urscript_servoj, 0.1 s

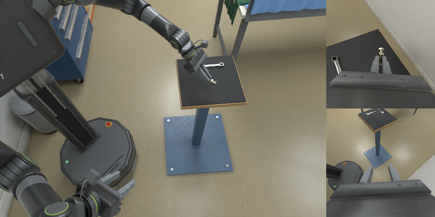R joints 36 -1 86 50 -108 107, 552 -17 207, -6 70 -71, 97 20 11, 45. L joints -14 52 96 -140 36 19, 462 535 73, 71 8 -70, 18 -98 6, 8. Torso joints 819. Camera 751 -19 824, -38 35 -86, 74 67 -5
servoj([0.6361, -0.0168, 1.5020, 0.8652, -1.8922, 1.8638]) # right
rq_move(151) # right
servoj([-0.2440, 0.8991, 1.6824, -2.4348, 0.6204, 0.3402]) # left
rq_move(236) # left
set_torso([0.819])

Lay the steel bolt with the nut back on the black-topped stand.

servoj([0.6366, -0.0158, 1.4999, 0.8656, -1.8912, 1.8627]) # right
servoj([-0.2487, 0.8429, 1.5751, -2.4772, 0.4767, 0.2495]) # left
rq_move(255) # left
